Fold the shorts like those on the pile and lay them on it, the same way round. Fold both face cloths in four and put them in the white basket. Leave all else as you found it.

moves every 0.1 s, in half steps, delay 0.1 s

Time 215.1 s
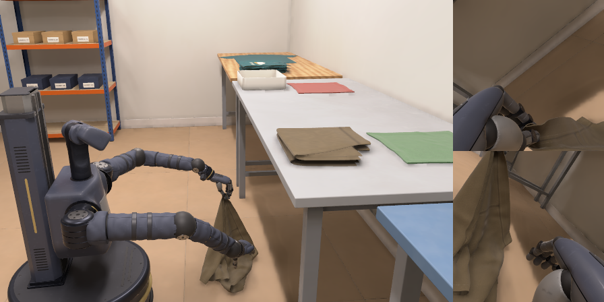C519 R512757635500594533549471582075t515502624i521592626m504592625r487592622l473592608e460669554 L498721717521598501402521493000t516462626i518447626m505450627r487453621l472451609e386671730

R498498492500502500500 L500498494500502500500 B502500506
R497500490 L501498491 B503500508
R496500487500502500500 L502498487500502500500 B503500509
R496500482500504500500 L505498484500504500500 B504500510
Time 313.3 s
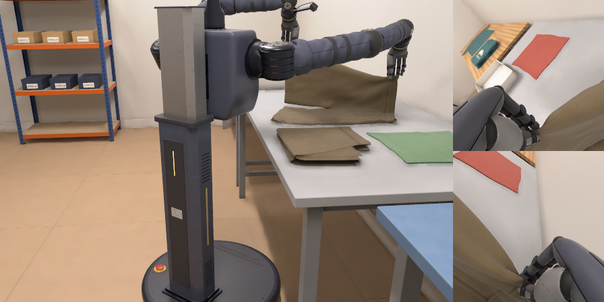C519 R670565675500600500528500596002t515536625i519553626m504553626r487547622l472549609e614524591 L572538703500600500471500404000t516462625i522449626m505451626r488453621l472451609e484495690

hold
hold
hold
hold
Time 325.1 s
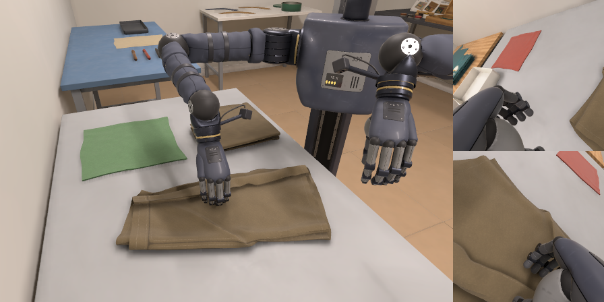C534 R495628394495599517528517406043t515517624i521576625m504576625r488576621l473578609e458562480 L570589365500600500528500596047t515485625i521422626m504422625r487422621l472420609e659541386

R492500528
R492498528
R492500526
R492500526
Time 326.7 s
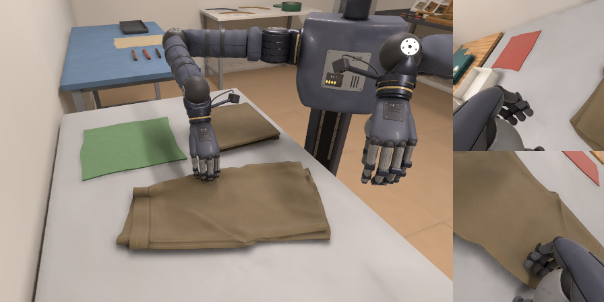C534 R488628417495599517528517406043t515517624i521576625m504576625r488576621l473578609e456564506 L570589365500600500528500596047t515485625i521422626m504422625r487422621l472420609e659541386

R494490524
R494488522
R494484520
R496474510
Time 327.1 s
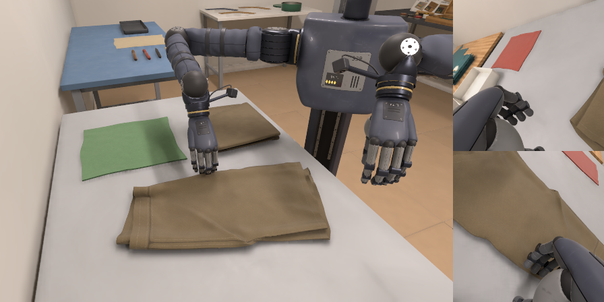C534 R486625422495598517528517406043t515517624i521576625m504576625r488576621l473578609e457564512 L570589366500600500528500596047t515485625i521422626m504422625r487422621l472420609e659541386

R500462498
R502458492
R502458490
R500458492
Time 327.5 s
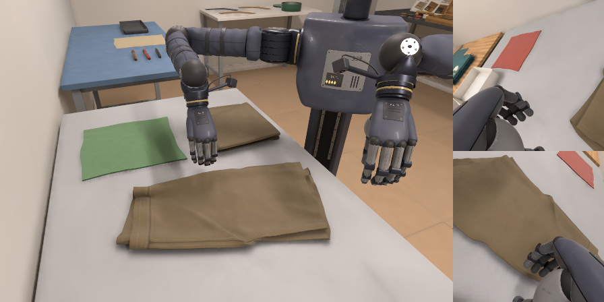C534 R486617421495598517528517406043t515517624i521576625m504576625r488576621l473578609e457563511 L570589365500600500528500596047t515485625i521422626m504422625r487422621l472420609e659541386

R500460492
R500476496
hold
hold
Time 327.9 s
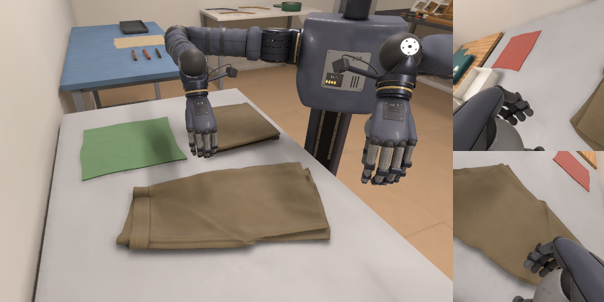C534 R486611420495598517528517406043t515517624i521576625m504576625r488576621l473578609e457562510 L570589366500600500528500596047t515485625i521422626m504422625r487422621l472420609e659541386

R500500500
hold
R502492500 L500492500
R502480500e500482500 L500480500e500486500
R500468500e500464500 L500468500e500470500
R500456500e500456500 L502458502e500460500
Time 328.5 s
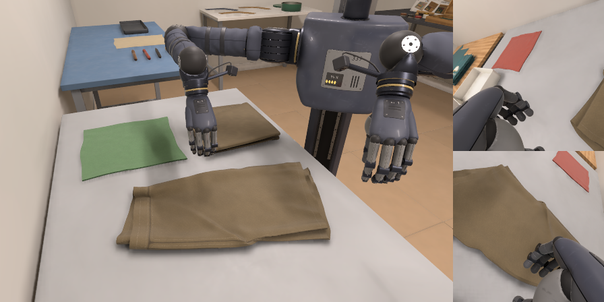C534 R486608420495598517528517406043t515517624i521576625m504576625r488576621l473578609e457559510 L570586365500600500528500596047t515485625i521422626m504422625r487422621l472420609e659538386

R500448500e500458498 L502448502e500454500
R500448500e500456498 L500446500e500452502
R500458500e500458500 L500456500e498458500
R500458500e500458500 L500460500e498460500
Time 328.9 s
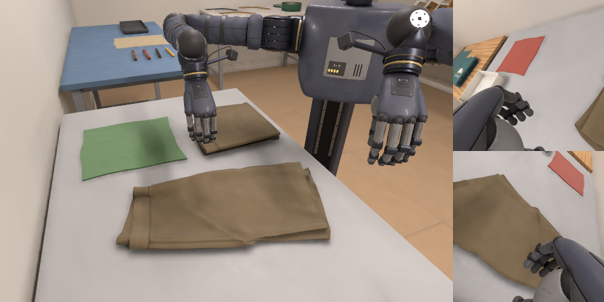C534 R486598420495598517528517406043t515517624i521576625m504576625r488576621l473578609e457549510 L570575366500600500528500596047t515485625i521422626m504422625r487422621l472420609e659528386

R502460502e500460500 L500460500e500460500
R502458500e500460500 L500460500e500460500
R500460500e500460500 L500460500e500460500
R500462500e500460500 L500460500e500460500
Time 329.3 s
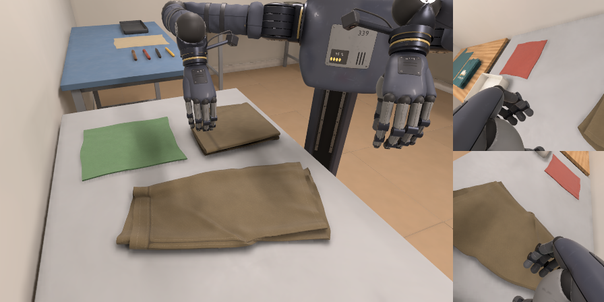C534 R486589420495598517528517406043t515517624i521576625m504576625r488576621l473578609e457540510 L570566366500600500528500596047t515485625i521422626m504422625r487422621l472420609e659519386

R500464500e500462500 L500462500e500462500
R500462500e500462500 L500462500e500462500
R500462500e500462500 L500464500e500462500
R500462500e500462500 L502464500e500462500
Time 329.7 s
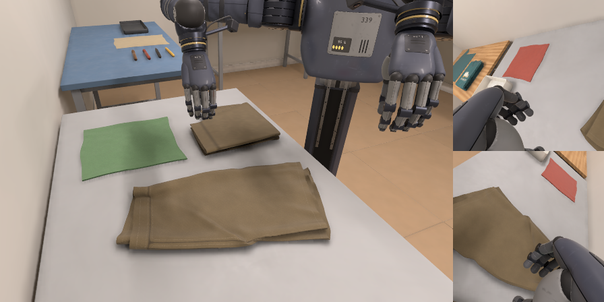C534 R486580420495598517528517406043t515517624i521576625m504576625r488576621l473578609e457532510 L570558365500600500528500596047t515485625i521422626m504422625r487422621l472420609e659511386

R500464500e500462500 L502466500e500464498
R500474500e500462500 L500474500e500466498
R500488500e500476500 L500486500
R500496500
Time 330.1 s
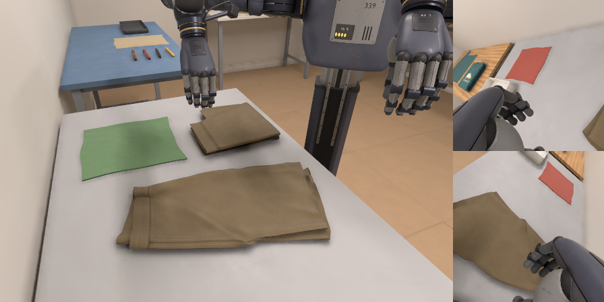C534 R486574420495598517528517406043t515517624i521576625m504576625r488576621l473578609e457525510 L570552365500600500528500596047t515485625i521422626m504422625r487422621l472420609e659504386

hold
L500498500
hold
hold
B500500498
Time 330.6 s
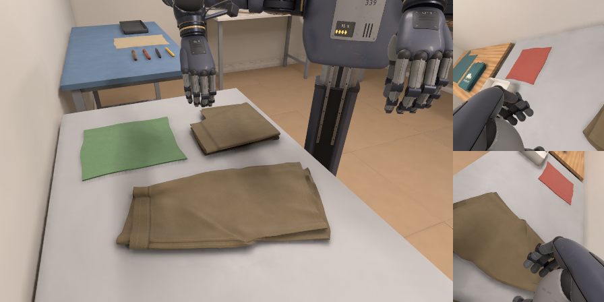C534 R486574420495598517528517406043t515517624i521576625m504576625r488576621l473578609e457525510 L570552366500600500528500596047t515485625i521422626m504422625r487422621l472420609e659504386

B500500493
B500500485
B500500477
L498498502 B500500470
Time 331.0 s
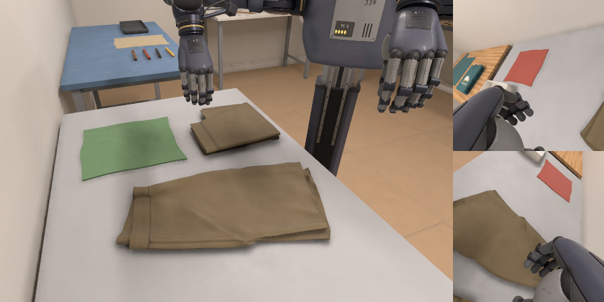C534 R483574424496598517524518405043t515517624i521576625m504576625r488576621l473578609e457525516 L565552367500600500532500595047t515485625i521422626m504422625r487422621l472420609e654504384

R498500504 B500500464
B500500459
L498500502 B500500453
B500500447
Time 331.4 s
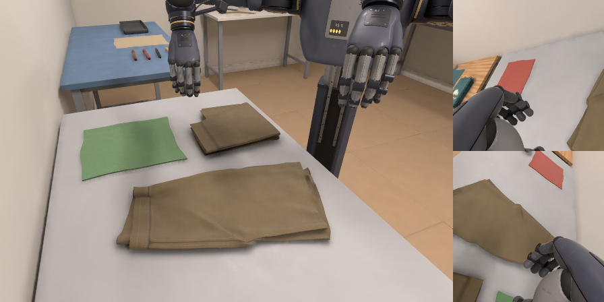C534 R475574439498598517512517402043t515517624i521576625m504576625r488576621l473578609e461525533 L549551372500600500543500590047t515485625i521422626m504422625r487422621l472420609e640504378

B500500441
B500500436
B500500432
R500498502 L500498500498502500500 B500500428
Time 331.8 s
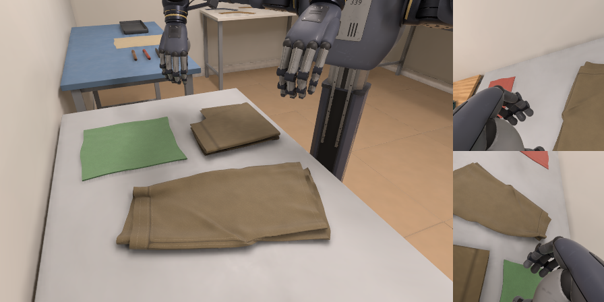C534 R466574463501598517494517402043t515517624i521576625m504576625r488576621l473578609e470525558 L526552383500600500559500581047t515485625i521422626m504422625r487422621l472420609e616504372

B500500424
L500500502500500500500 B500500421
L500500502 B500500419
B500500418
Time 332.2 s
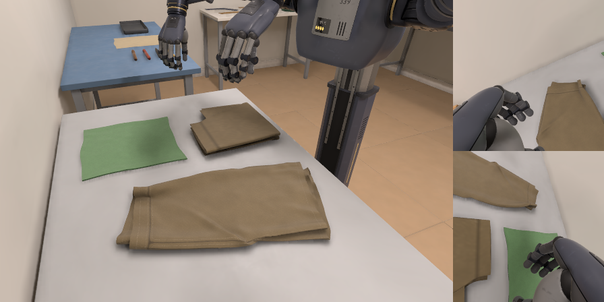C534 R462574495505598517471517406043t515517624i521576625m504576625r488576621l473578609e488525586 L501552403500600500577500564047t515485625i521422626m504422625r487422621l472420609e586504371

B500500416
B500500415
B500500415
B500500416
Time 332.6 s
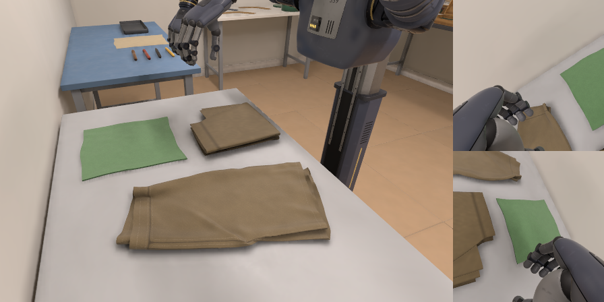C534 R465574530509598515448517416043t515517624i521576625m504576625r488576621l473578609e514525611 L480552431500600500591500542047t515485625i521422626m504422625r487422621l472420609e554504378

B500500417
R502500500 B500500419
B500500421
B500500424
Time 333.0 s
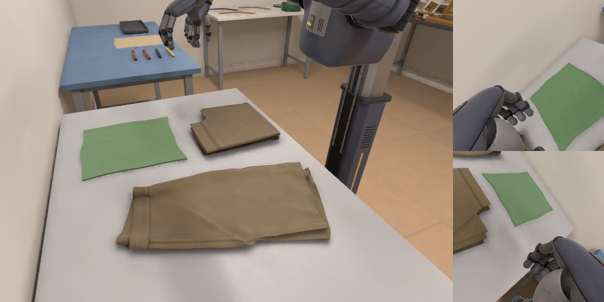C534 R477574561513598512429517432043t515517624i521576625m504576625r488576621l473578609e544525628 L467552462500600500598500519047t515485625i521422626m504422625r487422621l472420609e526504392

B500500427
B500500431
B500500436
B500500441
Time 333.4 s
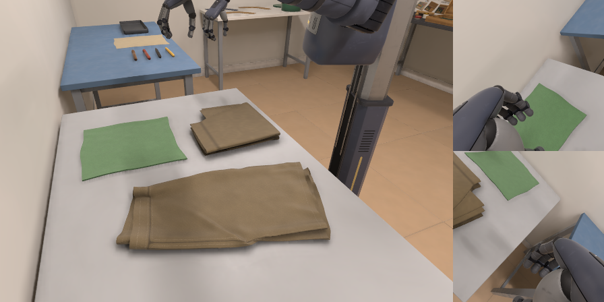C534 R493574585515598509416517448043t515517624i521576625m504576625r488576621l473578609e573525637 L463551490500600500600500498047t515485625i521422626m504422625r487422621l472420609e506504410

B500500446
L500500496 B500500452
R498500498 B500500458
B500500464
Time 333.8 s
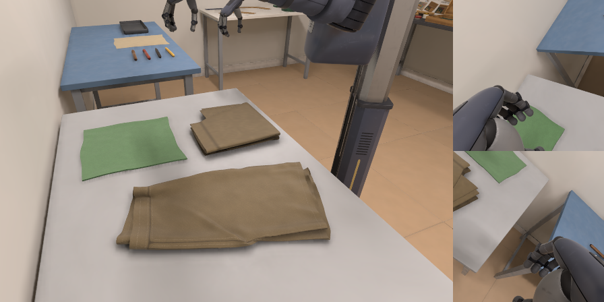C534 R507574599516598507410517461043t515517624i521576625m504576625r488576621l473578609e593525639 L463551510500600500599500483047t515485625i521422626m504422625r487422621l472420609e494504424

B500500471
R500498498 B500500478
B500500484
R498498496 L500500496 B500500491
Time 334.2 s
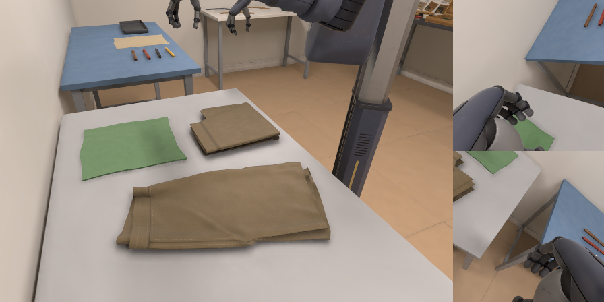C534 R515574606516598505407517468043t515517624i521576625m504576625r488576621l473578609e603525639 L464551519500600500597500476047t515485625i521422626m504422625r487422621l472420609e489504432

R498500498 B497500497
B487500501
B472500501
L510494498 B458500500
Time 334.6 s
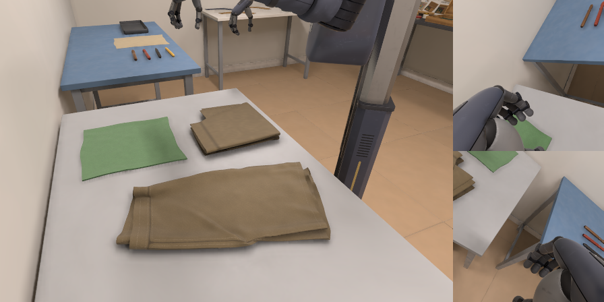C534 R519575605517598505407518468043t515517624i521576625m504576625r488576621l473578609e609525637 L468553518501600500597499476047t515485625i521422626m504422625r487422621l472420609e494504430

B449500500
B444500500
B444500500
B449500500
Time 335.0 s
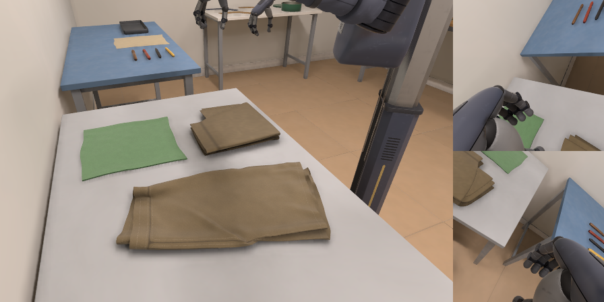C534 R544574598516599505407517468043t515517624i521576625m504576625r488576621l473578609e632525631 L493551512500600500597500476047t515485625i521422626m504422625r487422621l472420609e516504425

B459500500
B472500500
B487500501
B497500506
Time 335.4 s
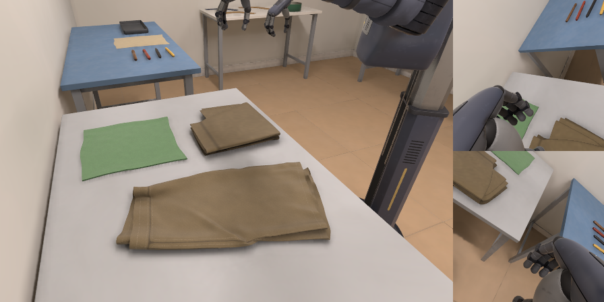C534 R557573595516599506407517468043t515517624i521576625m504576625r488576621l473578609e644525628 L506551509499600500597501476047t515485625i521422626m504422625r487422621l472420609e529504421

B501500518
B501500532
R500498496 L502498494 B500500545
R502496494 L504496492 B500500555
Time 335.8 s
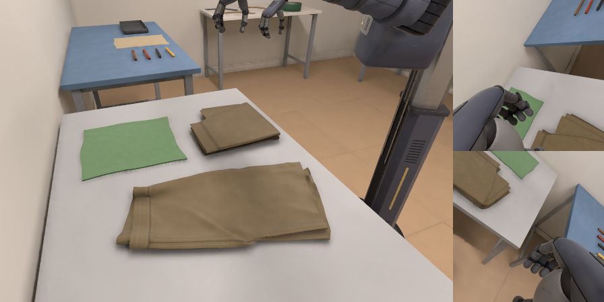C534 R546574588516598507410517460043t515517624i521576625m504576625r488576621l473578609e632525628 L503552498500600500599500484047t515485625i521422626m504422625r487422621l472420609e535504412

L502498494 B500500564
R498500498500498500500 B500500570
B500500574
R500500498 L500500498500498500500 B500500575
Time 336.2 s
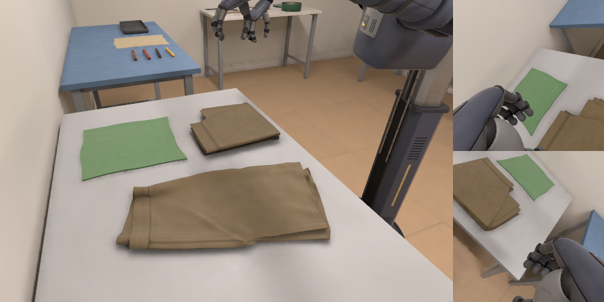C534 R527574567514598510420517442043t515517624i521576625m504576625r488576621l473578609e603525624 L504552469500600500600500505047t515485625i521422626m504422625r487422621l472420609e553504392

B500500574
L502498500500500500500 B500500569
B500500562
R500500502 B500500553
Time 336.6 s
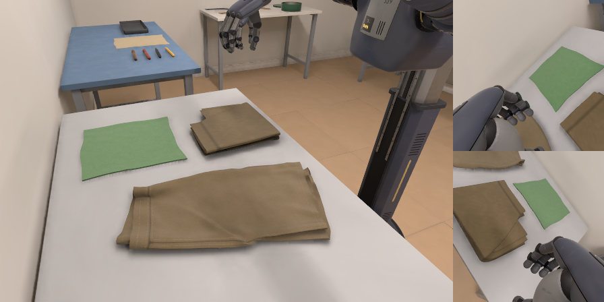C534 R513574541512598513434517427043t515517624i521576625m504576625r488576621l473578609e575525614 L511551441500600500597500526047t515485625i521422626m504422625r487422621l472420609e574504377

B500500542
B500500529
L502500504 B500500515
R502500506500502500500 L500500506
